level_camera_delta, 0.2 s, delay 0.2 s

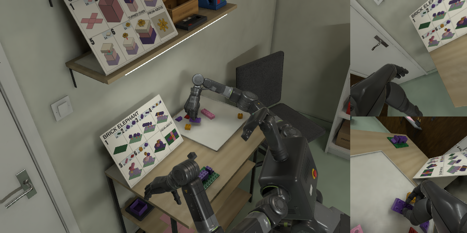R 37 1167 1508, 0 100 0, -43 0 -90, 4, tips 15 32 123, 17 58 123, 6 43 66, -10 40 59, -21 40 53. L -106 987 793, 0 100 0, 91 0 -41, 96, tips 15 12 123, 21 -106 124, 4 -106 125, -13 -107 122, -28 -104 102. Base. Camera 2001, -4 61 79, 100 7 0

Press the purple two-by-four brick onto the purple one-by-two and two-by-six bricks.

R508455413500545500497t505531485i505473486m500501497r499502497l500502498 L501499500500500500500 B500500500
